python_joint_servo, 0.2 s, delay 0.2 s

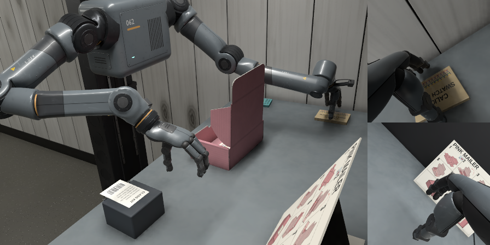R joints -16 68 -8 133 39 -45 29, 483 -290 157, 15 5 -99, 94 30 15, 78, tips 17 -1 124, 28 94 125, 6 94 125, -17 94 121. L joints 41 14 9 40 -31 -79 97, 645 475 38, 8 4 -100, 10 -99 -3, 96, tips 16 13 122, 29 -106 123, 6 -107 124, -18 -107 121. Torso joints 692. Base. Camera 945 -863 627, -56 71 -43, 80 59 -8
right.servo_j([-0.280, 1.191, -0.145, 2.324, 0.674, -0.782, 0.499])
right.gripper.move(0.078)
right.move_thumb(0.017, -0.001, 0.124)
right.move_index(0.028, 0.094, 0.125)
right.move_middle(0.006, 0.094, 0.125)
right.move_ring(-0.017, 0.094, 0.121)
left.servo_j([0.711, 0.250, 0.164, 0.696, -0.534, -1.387, 1.701])
left.gripper.move(0.096)
left.move_thumb(0.016, 0.013, 0.122)
left.move_index(0.029, -0.106, 0.123)
left.move_middle(0.006, -0.107, 0.124)
left.move_ring(-0.018, -0.107, 0.121)
torso.move(0.692)
base.move(0.000, 0.000, 0.000)

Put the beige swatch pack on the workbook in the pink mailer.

right.gripper.move(0.079)
left.servo_j([0.699, 0.248, 0.157, 0.696, -0.531, -1.356, 1.682])
left.move_thumb(0.017, 0.013, 0.121)
left.move_index(0.029, -0.107, 0.123)
